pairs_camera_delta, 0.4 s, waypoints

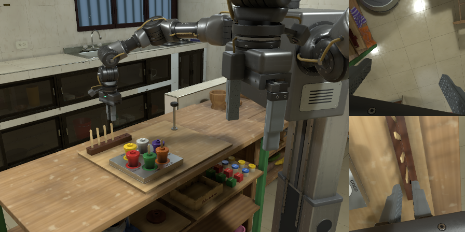R -289 7 1492, 0 94 35, -73 -24 64, 17. L 116 15 498, 0 94 35, 27 33 -90, 110. Base. Camera 677, 0 -94 -35

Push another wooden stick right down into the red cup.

R: position x=-3 y=+33 z=+10 rotation rx=+0.1 ry=+0.0 rz=+0.1 | L: position x=+0 y=+0 z=+0 | base forward=+0 left=+0 turn_left=+0.0
